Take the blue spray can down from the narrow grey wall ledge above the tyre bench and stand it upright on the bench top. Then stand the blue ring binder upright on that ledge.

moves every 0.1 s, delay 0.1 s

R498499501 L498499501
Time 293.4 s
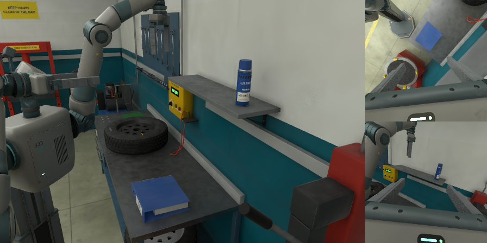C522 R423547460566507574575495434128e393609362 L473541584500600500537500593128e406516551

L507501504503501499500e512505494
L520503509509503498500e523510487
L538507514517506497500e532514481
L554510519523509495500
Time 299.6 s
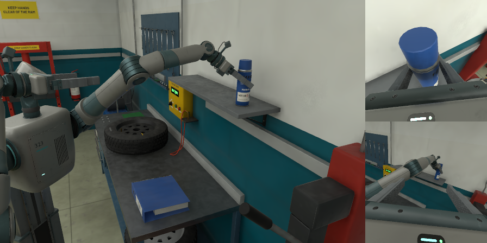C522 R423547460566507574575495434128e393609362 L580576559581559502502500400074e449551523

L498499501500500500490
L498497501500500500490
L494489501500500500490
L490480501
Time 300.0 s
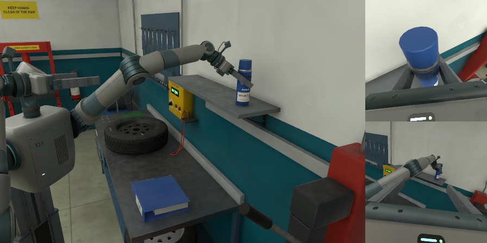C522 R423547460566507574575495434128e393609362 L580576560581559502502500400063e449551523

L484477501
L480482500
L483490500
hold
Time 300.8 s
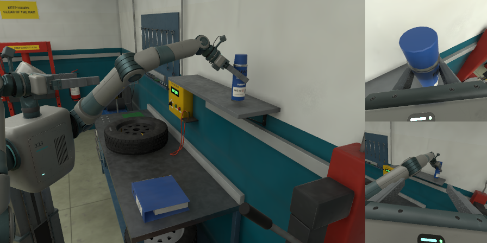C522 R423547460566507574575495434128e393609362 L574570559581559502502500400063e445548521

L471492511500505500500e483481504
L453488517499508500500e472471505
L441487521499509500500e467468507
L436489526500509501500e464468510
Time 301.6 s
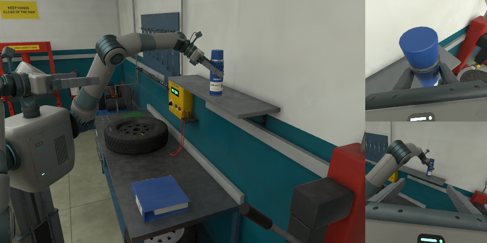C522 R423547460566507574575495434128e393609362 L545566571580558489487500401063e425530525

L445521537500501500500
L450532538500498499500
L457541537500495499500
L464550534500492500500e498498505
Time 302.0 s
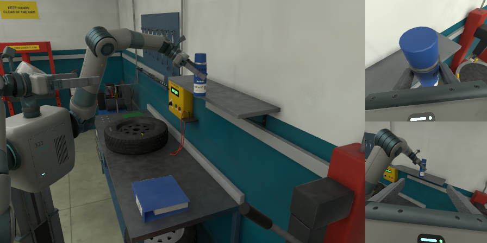C522 R423547460566507575575495434128e393609362 L527572583580558487485500401063e415523530

L471555531500490501500e505502503
L476559528500488501500e512506499
L479562525500486501500e521511496
L482564523500484502500e529516492
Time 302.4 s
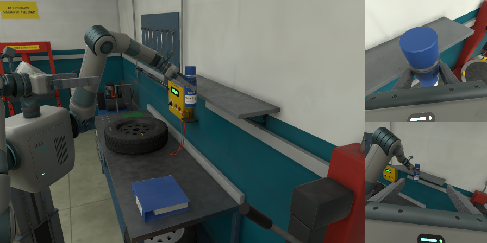C522 R423547460566507574575495434128e393609362 L516591594582558496495500400063e415523532

L484565522500484502500e536522491
L487565522499483502500
L489565523499483501500
L492565525500483501500
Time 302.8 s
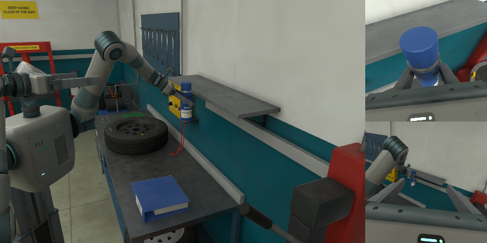C522 R423547460566507574575495434128e393609362 L511614602580559511514500401063e426530529

L493565527501484500500
L494564529501485500500
L495563530501486500500
L498561532501488500500
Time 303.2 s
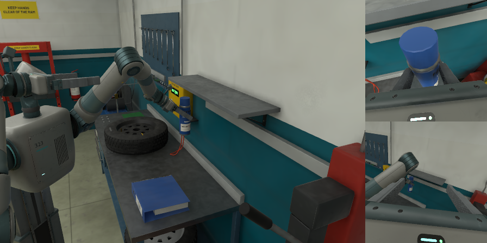C522 R424547460566507574575495434128e393609362 L509637611576559527533500406063e445546527

L500561532500490500500
L501560533500492500500
L503560533500493500500
L505559534500495500500
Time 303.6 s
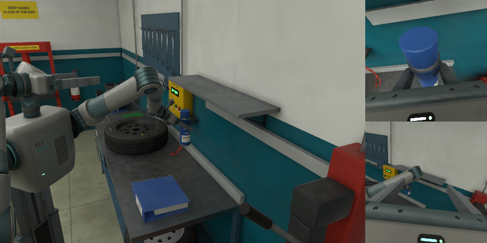C522 R424547460566507574575495434128e393609362 L510659622572559536545500411063e462566532

L507558534499496500500
L509557535499497500500
L510556535499497500500
L512555536
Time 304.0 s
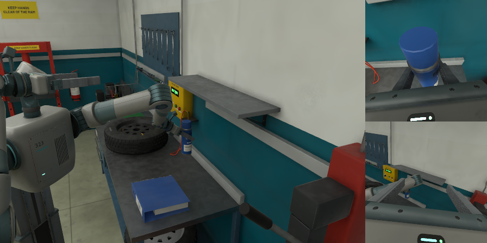C522 R424547460566507574575495434128e393609362 L512680634570559540550500413063e474586542

L514554537500498499500
L516553537
L517552537
L519551537500499500500
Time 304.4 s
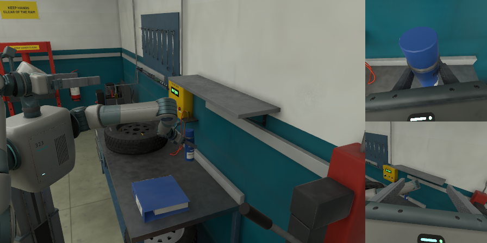C522 R424547460566507574575495434128e393609362 L517700647569559542552500415063e479606554

L520551536
L522551536
L522551535e492565527
L522551534500501500500e487574521
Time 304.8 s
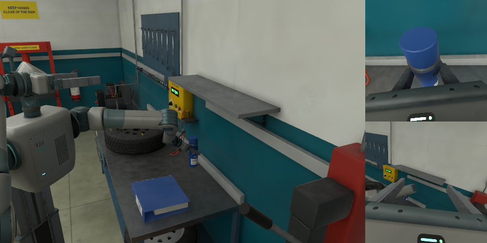C522 R424547460566507574575495434128e393609362 L524719660569559543553500415063e479624567

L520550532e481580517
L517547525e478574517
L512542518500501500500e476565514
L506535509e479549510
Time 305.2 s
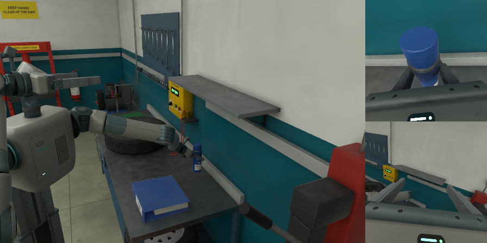C522 R424547460566507574575495434128e393609362 L532738673569559542552500415063e473650575

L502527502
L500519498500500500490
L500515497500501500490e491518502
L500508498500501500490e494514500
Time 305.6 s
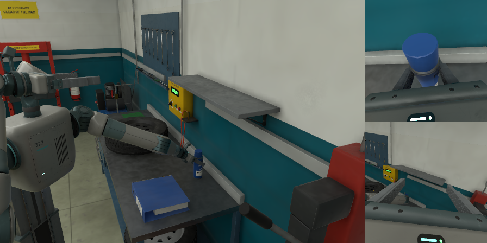C522 R423547460566507574575495434128e392609361 L533749675569559542552500415062e467663578

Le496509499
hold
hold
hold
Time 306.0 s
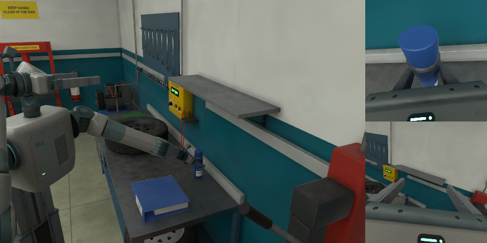C522 R424547460566507574575495434128e393609362 L534751675569559542551500414062e465667578

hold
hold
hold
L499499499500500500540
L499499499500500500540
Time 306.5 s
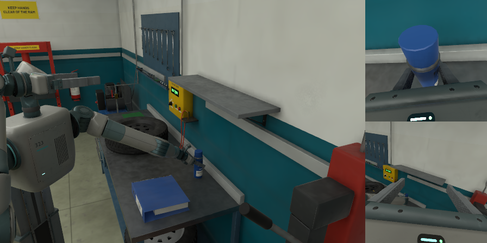C522 R424547460566507574575495434128e393609362 L534751675569559542551500414062e465667578

L499499499500500500538
hold
L493495497500499499524
L484489491
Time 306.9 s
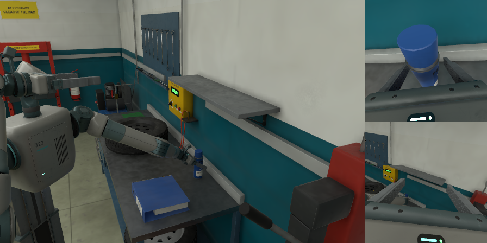C522 R424547460566507574575495434128e393609362 L534751675569559541551500414105e465667578

L471480483500500500500
L460472476
L455470472505505503500
L456473470514512507500
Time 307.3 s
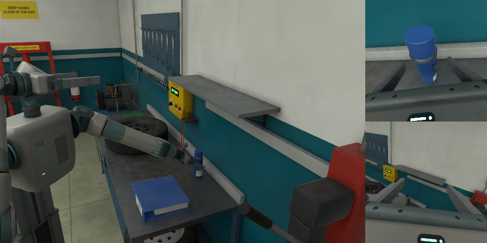C522 R424547460566507574575495434128e393609362 L526746670569559542551500414128e468664569

L461480470522520512500
L466486469527526515500
L472491468529529517500
L477495466530530517500
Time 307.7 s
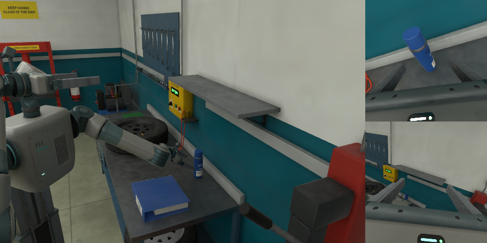C522 R423547460566507574575495434128e393609362 L512739660570559540533524409128e466670553

L482497465530531517500
L488499465530531516500e463540468
L493501465529531516500
L497502465529531516500
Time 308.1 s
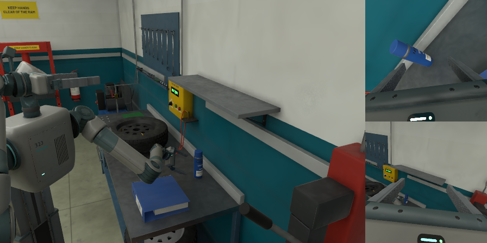C522 R423547460566507574575495434128e393609362 L506737648571560536492558419128e454685540

L500504466528532516500
L503504467528532516500
L505505468527532516500
L507506467527532516500
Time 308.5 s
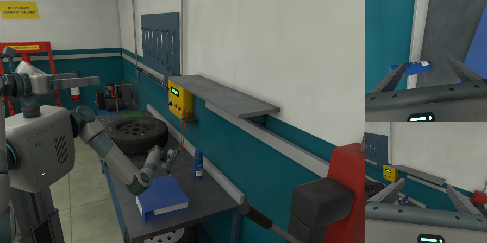C522 R423547460566507574575495434128e393609362 L506739636571564530453575453128e441697533

L507507468527532516500
L507509469527533515500
L507510470527533515500
L507512471527533515500
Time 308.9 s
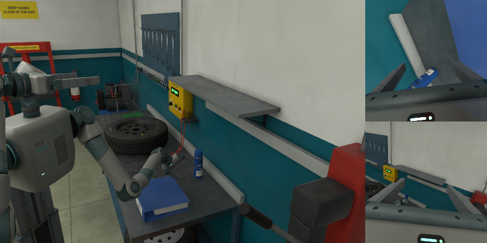C522 R423547460566507574575495434128e393609362 L509741625568569524429570501128e429705531

L506512473527532515500e473517505
L506514474527532515500e475515508
L505515477527532515500e476515511
L505516480526532515500
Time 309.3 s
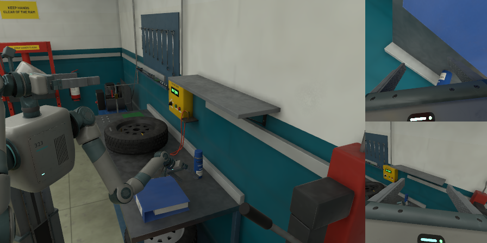C522 R423547460566507574575495434128e393609362 L511746615564574522427547550128e419712533

L504515486525530513500
L504513491522527512500
L503510496518522509500
L502507499514516507500
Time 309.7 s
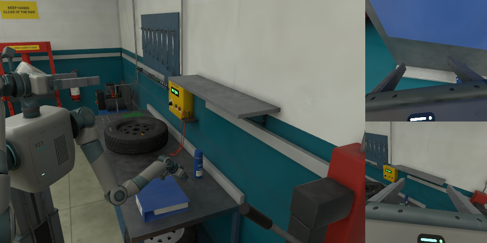C522 R423547460566507574575495434128e393609362 L513751609559578523447515583128e411717539

L501504501509510505500
hold
L500500500501502501500
hold
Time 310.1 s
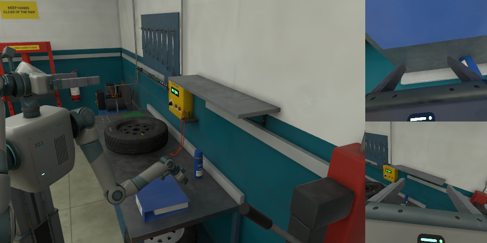C522 R423547460566507574575495434128e393609362 L514753609556579525460500592128e408718544

hold
hold
hold
L496511499
L494523497
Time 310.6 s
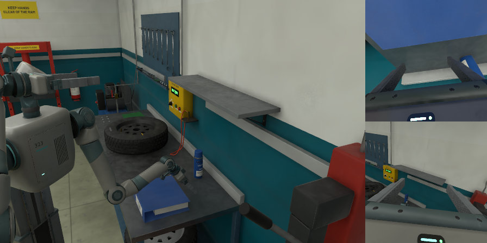C522 R423547460566507574575495434128e393609362 L514753609556579525460500592128e408718544

L490532495500501500500
L489531494
L485522490500502499500
L482511485500503499500
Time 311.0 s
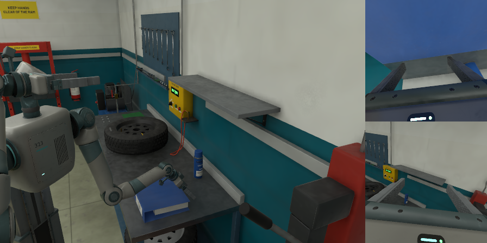C522 R423547460566507574575495434128e393609362 L511764607556579524461500592128e404720544

L479503476500505500500
L477501467500508500500e473503483
L475501461500510500500e470503482
L474501459500511500500e463505491
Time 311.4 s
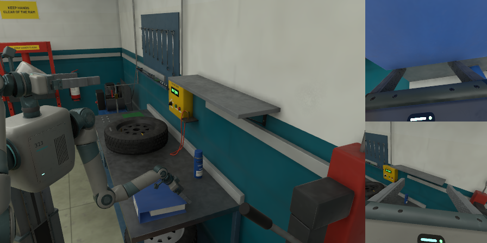C522 R423547460566507574575495434128e393609362 L504765599559578520467500594128e395721540

L473501460500511500500e458506501
L472501461499512501500e454507512
L471502462499512501500e454505515
L469502462499512501500e453504519
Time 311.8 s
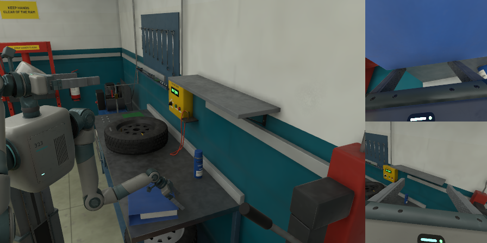C522 R423547460566507575575495434128e393609362 L496765585561579513480499598128e381723539

L468502463499512500500e453503520
L467502464499512500500e453501524
L466502465499512500500e454499526
L464503467499512500500e457497520
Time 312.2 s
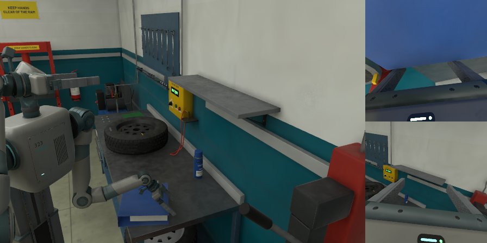C522 R423547460566507574575495434128e393609362 L485765572562579504494499600128e365724545

L463503468499512500500e458495517
L462503469499511501500e459494523
L461503470499511501500e459492524
L460503472499511501500e460490519
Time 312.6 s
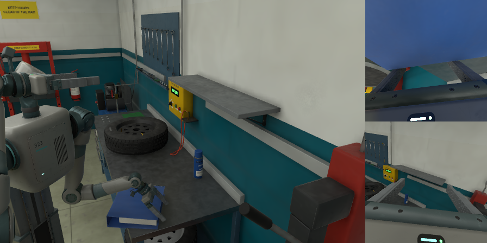C522 R423547460566507575575495434128e393609362 L473765561562579496507499600128e350723552

L459503474499512500500e461488512
L460503476499511500500e463488509
L465503480499509501500
L473503485499507501500
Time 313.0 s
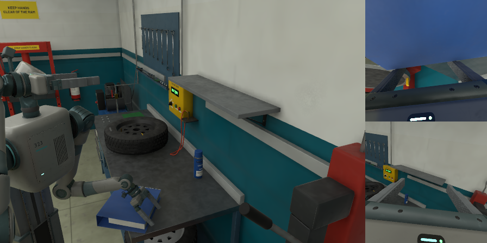C522 R423547460566507574575495434128e393609362 L461765552561578488521499598128e336719557

L484503492
L492503496
hold
hold
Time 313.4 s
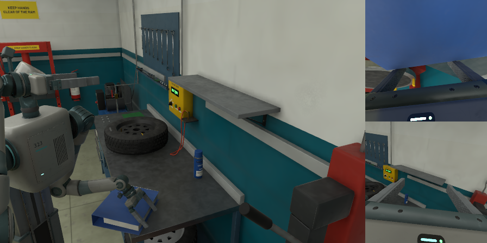C522 R423547460566507574575495434128e393609362 L456765549560579485525499597128e330717558

hold
L502491499
L506480497500501501500
L509470490506505500500
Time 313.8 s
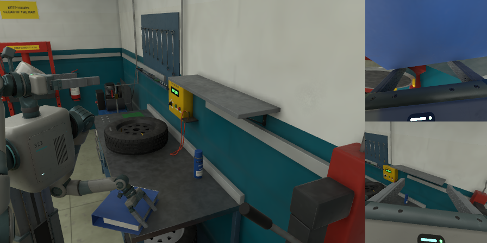C522 R423547460566507574575495434128e393609362 L456764549559579485526499597128e330717558

L506470483515511500500
L501474476523516500500
L497477472528520501500
L494479471531521501500e522506502
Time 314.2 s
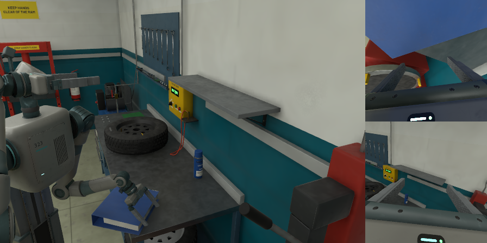C522 R423547460566507574575495434128e393609362 L458755543558581492538482591128e336719557

L493480472532522502500e524507506
L492482476533522502500
L491484479532521503500
L489486482533521503500
